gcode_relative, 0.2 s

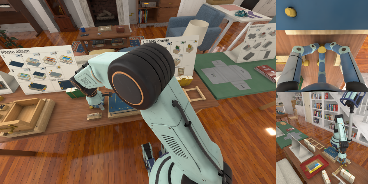R 372 390 854, -1 -1 -100, -86 51 0, 19, tips 0 -17 146, 14 9 146, -16 9 146. Base. Head -10 55. Camera 49 197 1421, 57 -10 -82, -17 -98 0

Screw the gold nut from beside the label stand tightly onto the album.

G91 G1 X0.0 Y0.0 Z0.0 A0.0 B0.0 C0.0 S4.1
